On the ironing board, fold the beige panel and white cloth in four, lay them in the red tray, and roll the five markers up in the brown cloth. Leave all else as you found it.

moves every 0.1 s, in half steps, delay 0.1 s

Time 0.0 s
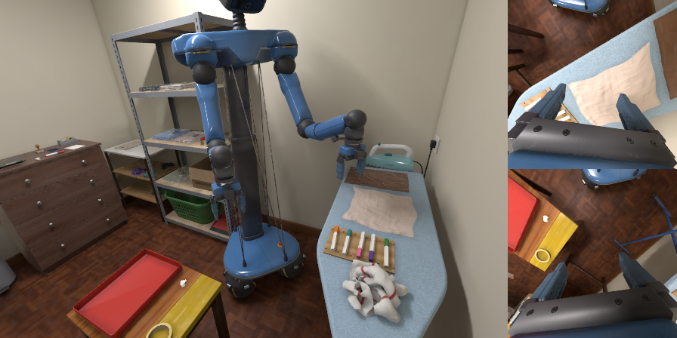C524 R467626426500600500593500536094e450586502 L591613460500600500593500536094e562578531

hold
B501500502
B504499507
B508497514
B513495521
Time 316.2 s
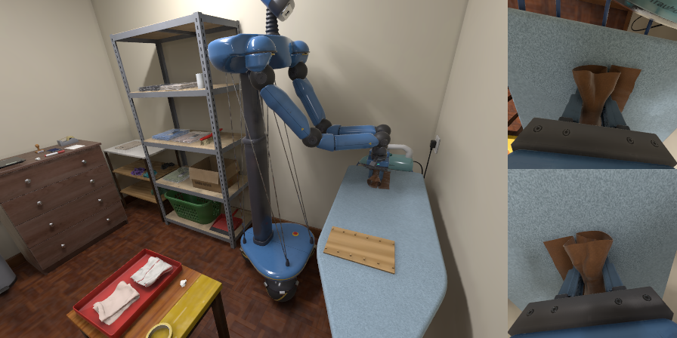C524 R645649509504600508414500551034e564585515 L658650531496600492586500449034e599592586

hold
hold
hold
hold
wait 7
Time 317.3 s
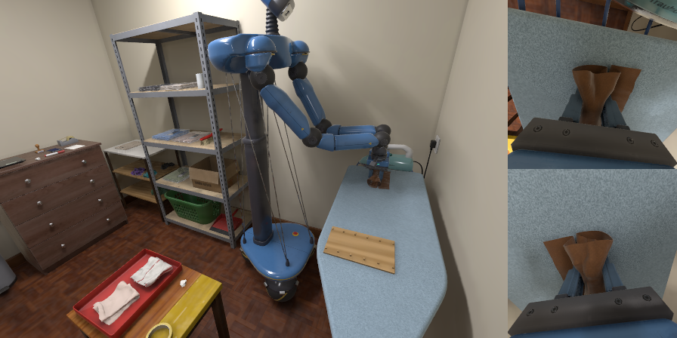C524 R645649509504600508414500551034e564585515 L658650531496600492586500449034e599592586

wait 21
R500498500500500500497 L499500502500500500497
hold
hold
L500498500
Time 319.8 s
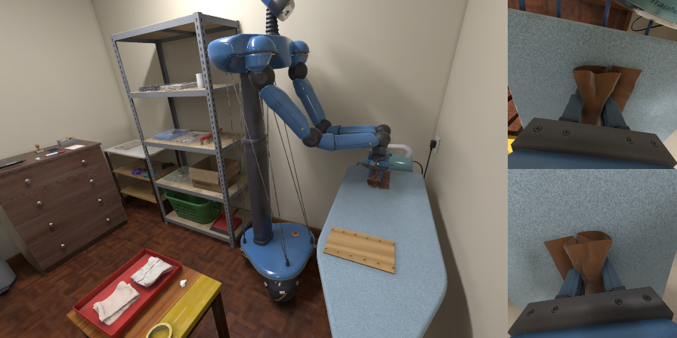C524 R645649509504600508414500551032e564585515 L658650531496600492586500449034e599592587

R498500499500500500497
L500498500500500500497
R499500502500500500497 L500500500
L500500500500500500497
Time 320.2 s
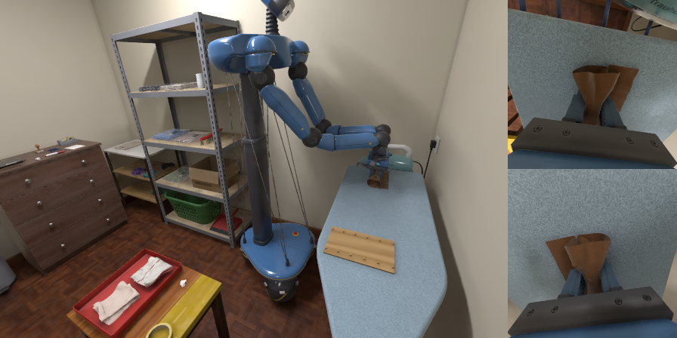C524 R645649509504600508414500551028e564585515 L658649531496600492586500449028e599592586

R500500500
hold
hold
hold
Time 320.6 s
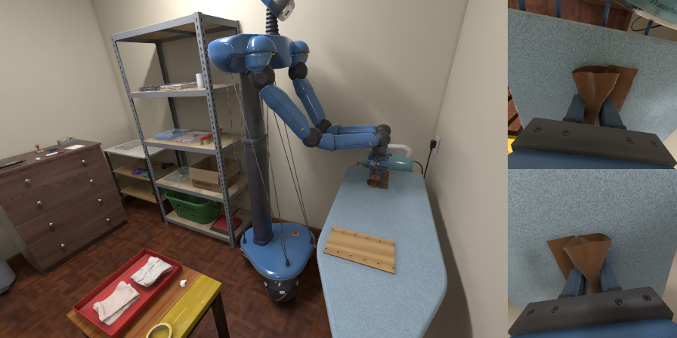C524 R645649509504600508414500550027e564585515 L658649531496600492586500449027e599592586

hold
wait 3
R499496502 L498494499502500501500
R497490501501500503500 L497488501
R497484501 L496484500501500503500
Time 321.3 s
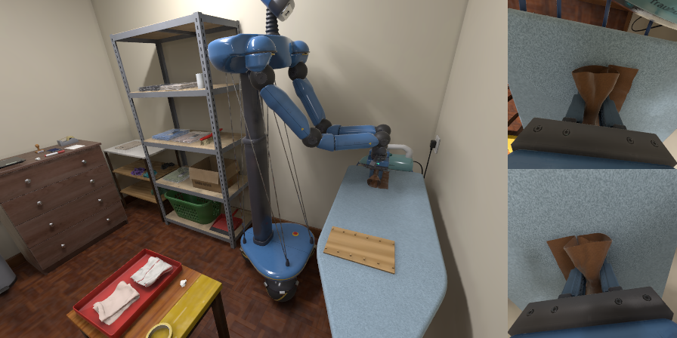C524 R645649509504600508414500550027e564585515 L658649531496600493586500450027e599592586

R497480503503500503500 L495480502502500505500
R494480504503500503500 L494478504502500505500
R494480504503500503500 L492480503503500503500
R491482505502500505500 L491482505505500504500
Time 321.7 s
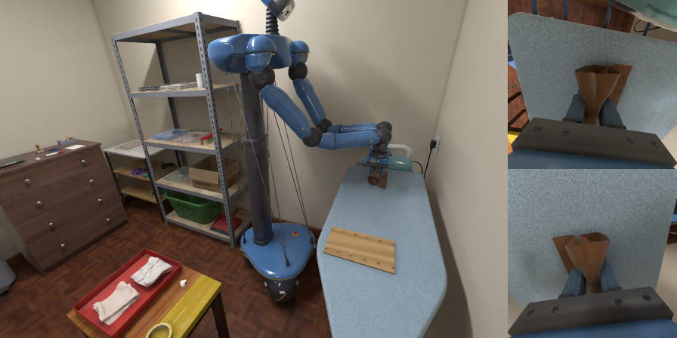C524 R644645509502600509414497550027e564584515 L657645531493600494586503450027e600592586

R491480505502500505500 L491480505504500506500
R491482507502500505500 L489480506502500505500
R491482507502500505500 L489480506502500505500
R489482506505500504500 L489482506504500506500
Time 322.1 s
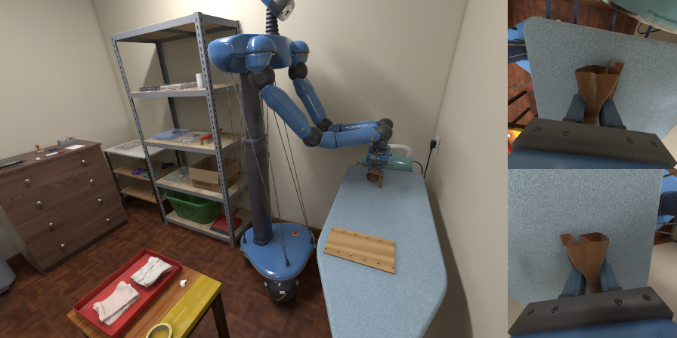C524 R642641510498599511414492550027e564584515 L655641533490599496586507450027e600591585

R489482506505500504500 L489482506502500505500
R489486506502500505500 L489486504503500503500
R493490506 L493492506503500503500
L497496503
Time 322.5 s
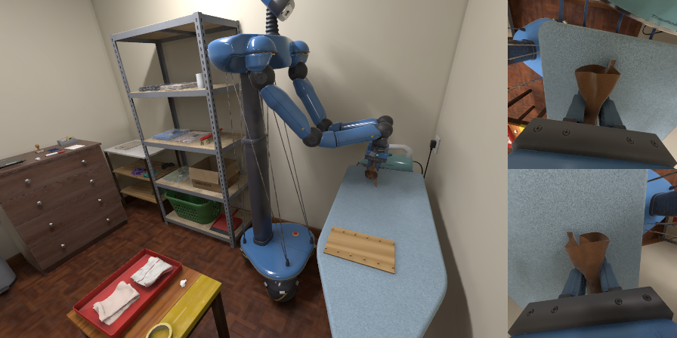C524 R640638512494599513414488550027e564584515 L653638534486599499586511450027e600591585

hold
hold
hold
L498498499
hold
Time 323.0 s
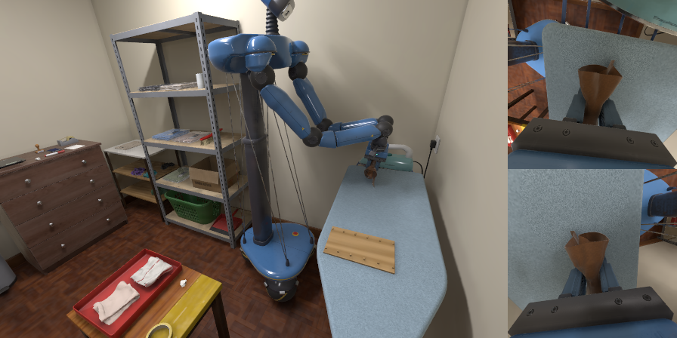C524 R640637512494599513414488550027e564584515 L653637534485599499586512450027e600591585

hold
hold
hold
hold
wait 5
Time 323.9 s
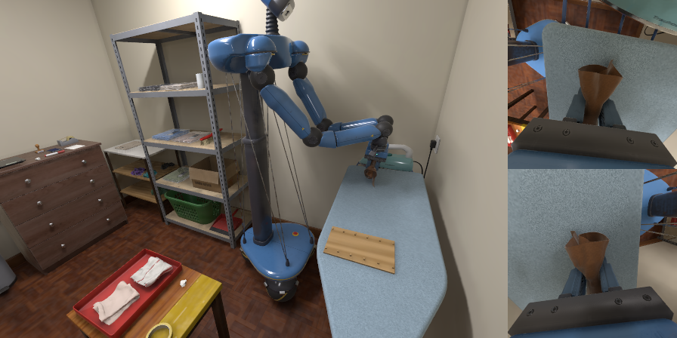C524 R640637512494599513414488550027e564584515 L653637534485599499586512450027e600591585

hold
hold
R503498497 L503498497498500499500
R509498495 L509498493
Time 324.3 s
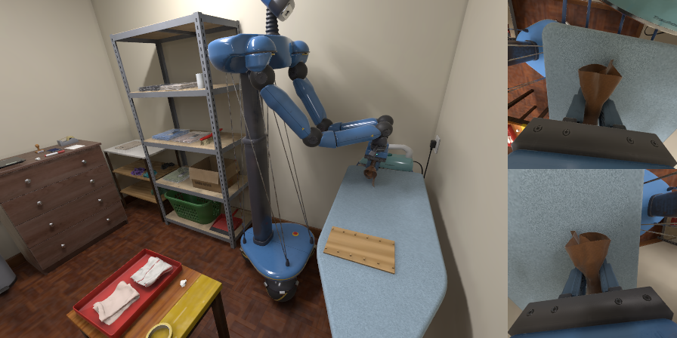C524 R640637512494599513414488550027e564584515 L653637534485599499586512450027e600591585

R515498491501500498500 L515498491498500499500
R517500490499500497500 L517500490499500497500
R517500490497500497500 L517500490497500497500
R517502490497500497500 L518502488497500497500
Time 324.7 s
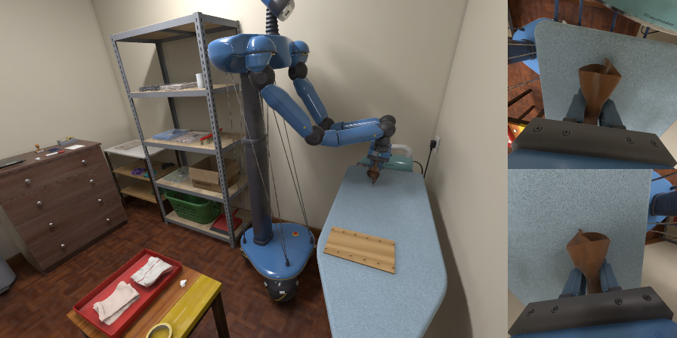C524 R643637510495599513414489550027e567582514 L656637532487599498586511450027e602590584

R517504490498500495500 L520502489498500495500
R517504490498500495500 L517504490496500494500
R517506490498500495500 L516508489496500494500
R517508490496500494500 L517510490496500494500
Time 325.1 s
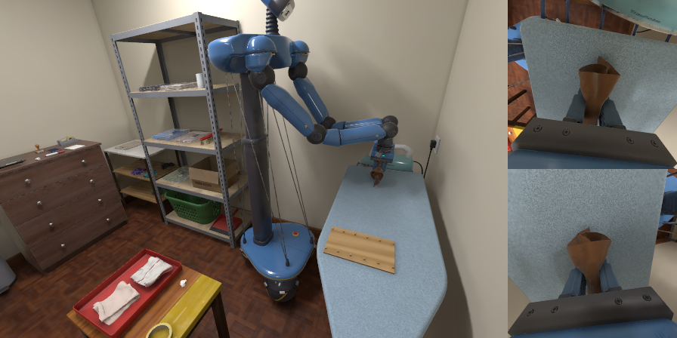C524 R647638508498599511414493550027e569581513 L660638530490599495586506450027e604589583

R516512489496500494500 L515510491496500494500
R515512491496500494500 L515510491496500494500
R515512491497502492500 L515512491497500492500
R514514493495500491500 L514514493497500492500
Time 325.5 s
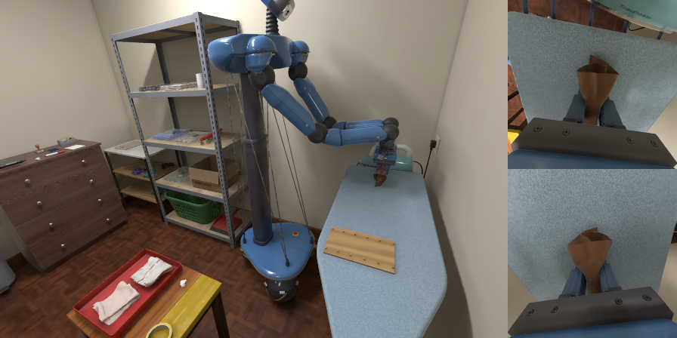C524 R651641505503600509413498550027e570579513 L664641528494600493586501449027e605588582

R512516492495500491500 L511516494495500491500
R511516494495500491500 L511516494495500491500
R509516493495500491500 L511518494495500491500
R509516495495500491500 L509518495495500491500
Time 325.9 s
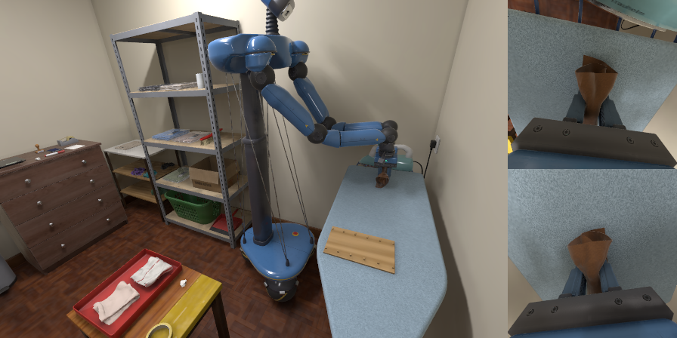C524 R654645504510599505414507550027e569580513 L667645526501599489586493449027e604589583

R505514498495500491500 L505514498495498491500
R503510499496500494500 L503510499496500494500
L501504498497500497500
R500502500
